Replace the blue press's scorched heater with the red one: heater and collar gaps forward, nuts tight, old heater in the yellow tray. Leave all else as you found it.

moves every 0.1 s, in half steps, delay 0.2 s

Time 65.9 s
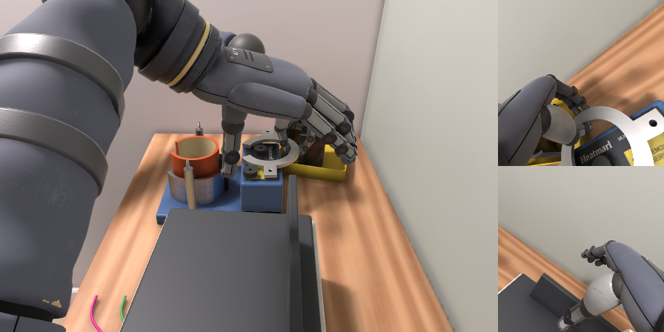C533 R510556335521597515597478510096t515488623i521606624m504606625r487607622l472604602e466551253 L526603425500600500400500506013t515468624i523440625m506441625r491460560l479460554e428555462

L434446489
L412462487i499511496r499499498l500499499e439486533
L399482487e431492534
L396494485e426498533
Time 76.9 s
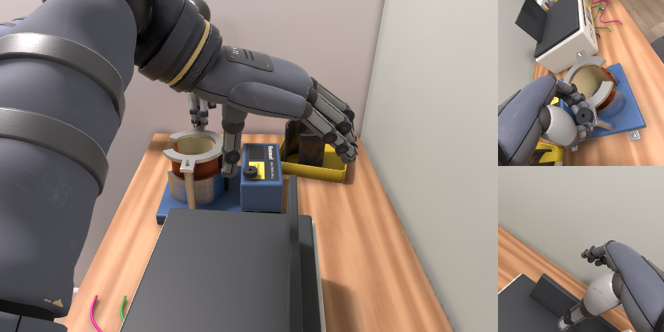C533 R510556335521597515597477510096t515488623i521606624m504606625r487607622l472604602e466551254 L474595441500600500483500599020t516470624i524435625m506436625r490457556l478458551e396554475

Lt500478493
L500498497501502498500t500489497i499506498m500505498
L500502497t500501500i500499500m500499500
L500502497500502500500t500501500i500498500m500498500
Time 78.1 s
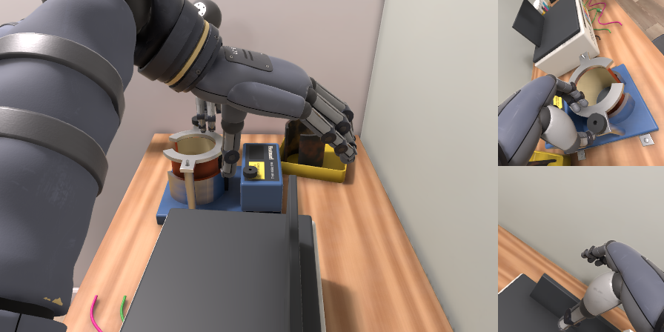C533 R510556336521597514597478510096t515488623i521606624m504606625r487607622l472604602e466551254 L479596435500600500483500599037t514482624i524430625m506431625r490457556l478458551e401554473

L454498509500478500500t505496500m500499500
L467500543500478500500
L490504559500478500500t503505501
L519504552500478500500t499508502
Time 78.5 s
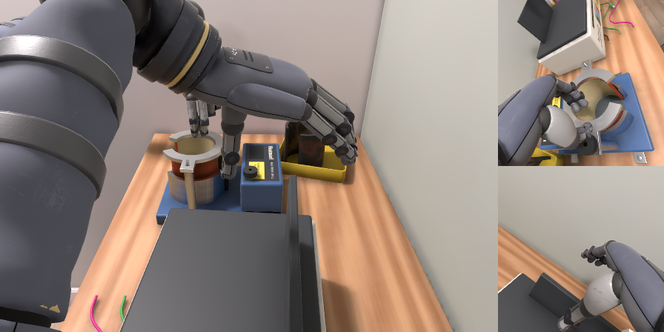C533 R510556335521597515597477510096t515488623i521606624m504606625r487607622l472604602e466551254 L472595433500600500467500594023t519468622i524430625m506430625r490457556l478458551e392555475

L543504530500480500500t496509502
L552502493500480500500t492506501
L547502461500480500500t493501500
L518500447500480500500t495496499
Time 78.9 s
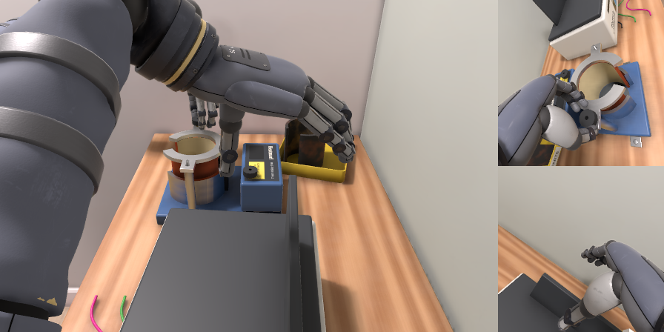C533 R510556336521597514597477510096t515488623i521606624m504606625r487607622l472604602e466551254 L477596440500600500455500589035t520480625i524430625m506430625r490457556l478458551e391555475

L488500451500480500500t500493499
L462498480498480499500t505493500
L450500513498478499500t507497500
L460502545500478500500t507502501
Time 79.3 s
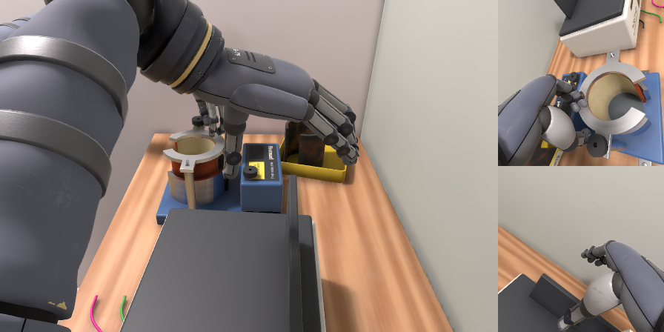C533 R511556335521597515597478510096t515488623i521606624m504606625r487607622l472604602e466551254 L480596431500600500443500582031t509476623i524430625m506430625r490457556l478458551e394555475

L482504560500478500500t504508502
L519506552500478500500t499510502
L546504530500478500500t494509502
L556502492500480500500t494504500
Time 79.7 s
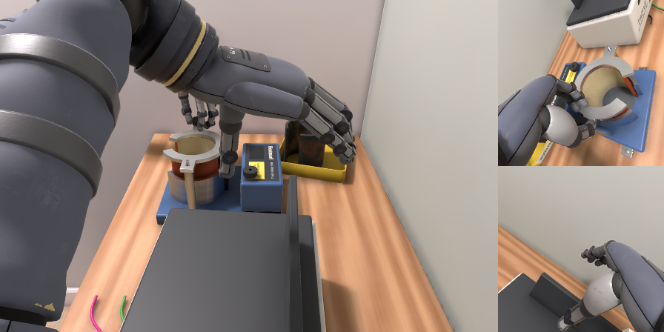C533 R510556335521597515597477510096t515488623i521606624m504606625r487607622l472604602e466551254 L475596440501600500429501571031t522476624i524430625m506430625r490457556l478458551e383556476

L548502464500480500500t494498500
L518500453500480500500t498494499
L486500457500480500500t504491499
L458498481500478500500t507493499
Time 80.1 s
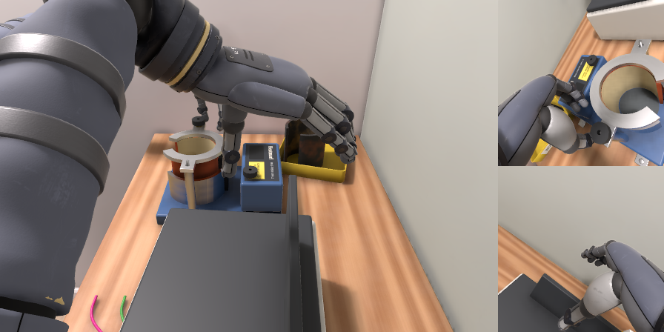C533 R510556336521597514597478510096t515488623i521606624m504606625r487607622l472604602e466551254 L484596436500600500420500560037t509482624i524430625m506430625r490457556l478458551e390555475

L444500511500478500500t508499500
L457502540500478500500t505504501e442510501
Re501496498 L481504557500478500500t501507502e462510500
L520504548499480502500t498507502
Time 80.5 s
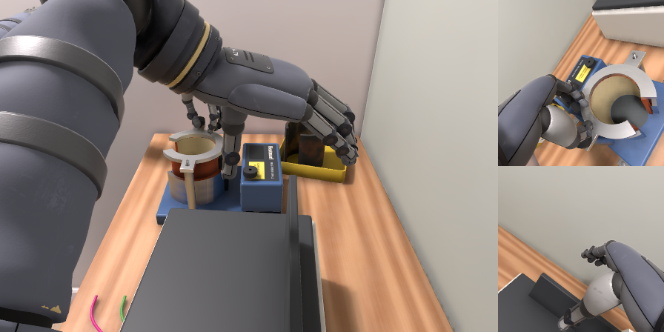C533 R510556335521597515597477510096t515488623i521606624m504606625r487607622l472604602e466552254 L475596436501600500412500548025t521470622i524430625m506430625r490457556l478458551e381556476

L550502528500480500500t494504501
L558504496500480500500t494498500
L548502470500478500500t496492499
L517500457500478500500t501489499
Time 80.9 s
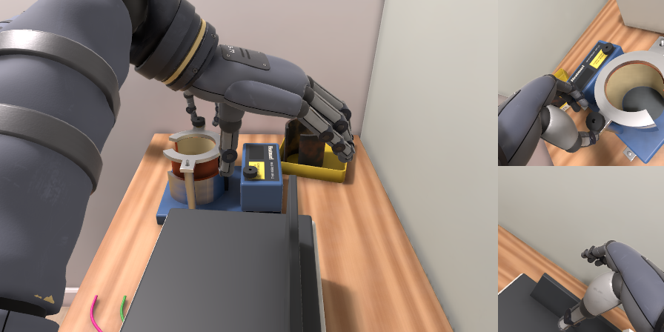C533 R510556336521597514597477510096t515488623i521606624m504606625r487607622l472604602e466551253 L481596442500600500406500534040t514485625i524430625m506430625r490457556l478458551e384556476

L483500458501480498500t506490499
L455500479501480498500t506496499
L445500504500480500500t505500500
L456502528499480502500t503504501
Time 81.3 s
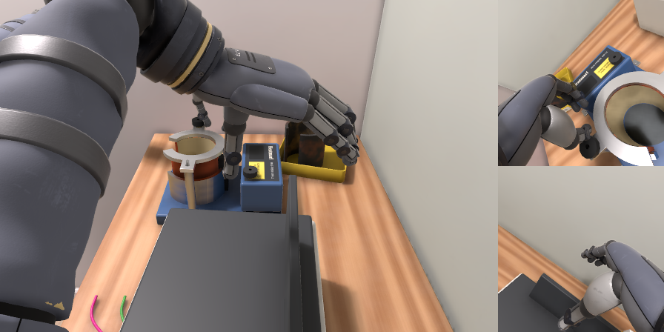C533 R510556335521597515597478510096t515488623i521606624m504606625r487607622l472604602e466551253 L482596435500600500402500522026t514471623i524430625m506430625r490457556l478458551e387556475

L474504544499480502500t499508502
L502502548500482500500t497508501
L524502546502482501500t492509501
L543504536502480501500t489507501
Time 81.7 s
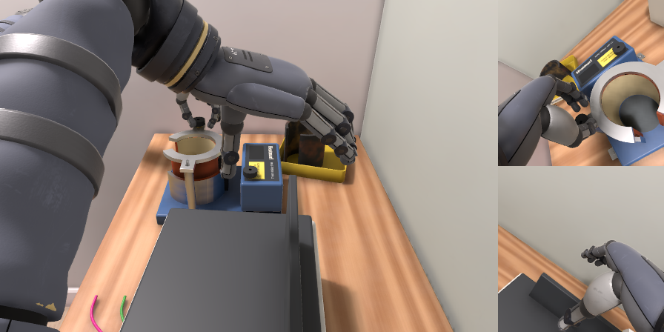C533 R510556335521597515597477510096t515488623i521606624m504606625r487607622l472604602e466551253 L476596440500600499400500507027t529472622i524430625m506430625r490457556l478458551e378557475

L551506523501480498500t484501501
L545506506501480498500t482492500
L532506490501482498500t480481500
L511504478501484498500t480472499e521494499
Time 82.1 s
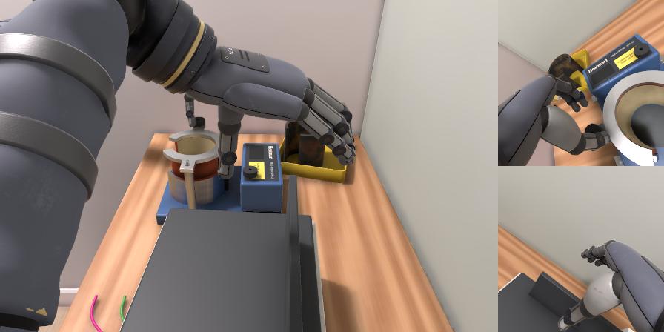C533 R509556334521597515597477510096t515488623i521606624m504606625r487607622l472604602e466551253 L482596442500600499400500494053t533498623i524430625m506430625r490457556l478458551e384556476

L488506480501482498500t483467497e500496500
L464506494503482500500t483471495
L450504508501482498500t488483495
L456500528500482500500t489494497
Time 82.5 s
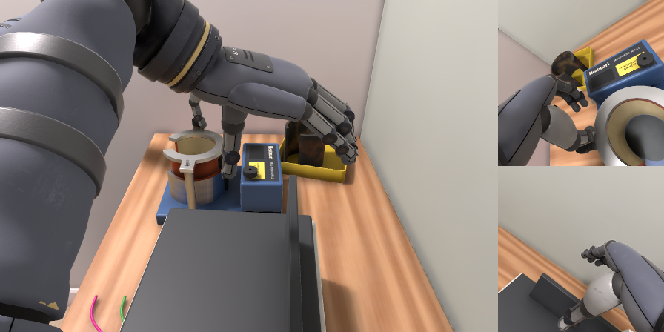C533 R511557335521597515597478510096t515488623i521606624m504606625r487607622l472604602e466551253 L481596437500600500402500479023t515467622i524430625m506430625r490457556l478458551e388556475

L471500548502482501500t489504500
L496504559502480501500t486514504
R497498510 L515504564502478501500t480519505
L525504549500478503500t476524505
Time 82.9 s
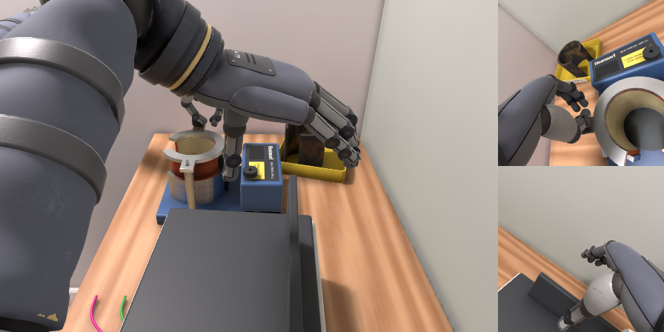C533 R511556334521597515597478510096t515488623i521606624m504606625r487607622l472604602e466551253 L477596439501600500405501470008t525453616i524430625m506430625r490457556l478458551e383556476

L531504513499484502500t488523503
R501500493 L528498492500490500500t506510503r500500503l500500503
L516498490t512503503r500502506l501502505
R499500494 L504500495r500504505l500501503
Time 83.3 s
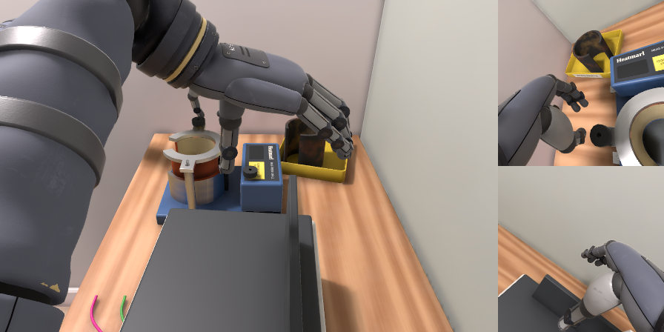C533 R510556337521597514597477511096t515488623i521606624m504606625r487607622l472604602e466551254 L481597448500600499410500456032t502476621i524430625m506430625r490457556l478458551e387556475

Lt510499501r500502505l501502503
L497502500t508501501r500501503l501501503
R501500498 L502502491t507502501
R501500498 L510502475t507503501r500500502
